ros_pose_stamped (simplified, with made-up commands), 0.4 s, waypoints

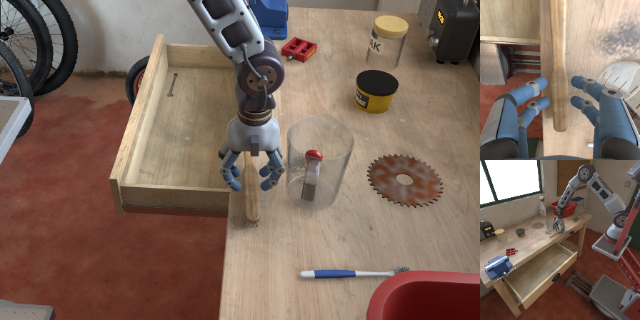R 745 122 200, 0 1 -100, 100 8 0, 36, tips 18 -27 146, 18 25 146, -18 25 146, -18 -26 146. Camera 739 -575 890, -2 73 -68, 100 5 3
pose: {position: {x: 0.7447, y: 0.1224, z: 0.2002}, orientation: {x: -0.677, y: -0.736, z: -0.003, w: 0.001}}
gripper: {position: 0.0359}
thumb: {thumb_x: 0.0185, thumb_y: -0.0269, thumb_z: 0.1461}
index: {index_x: 0.0184, index_y: 0.0250, index_z: 0.1460}
middle: {middle_x: -0.0184, middle_y: 0.0252, middle_z: 0.1458}
ring: {ring_x: -0.0184, ring_y: -0.0259, ring_z: 0.1457}

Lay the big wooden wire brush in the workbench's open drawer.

pose: {position: {x: 0.7447, y: 0.1224, z: 0.1942}, orientation: {x: -0.677, y: -0.736, z: -0.004, w: 0.001}}
gripper: {position: 0.0096}
thumb: {thumb_x: 0.0185, thumb_y: -0.0033, thumb_z: 0.1400}
index: {index_x: 0.0184, index_y: -0.0024, index_z: 0.1366}
middle: {middle_x: -0.0184, middle_y: -0.0020, middle_z: 0.1368}
ring: {ring_x: -0.0184, ring_y: 0.0031, ring_z: 0.1363}
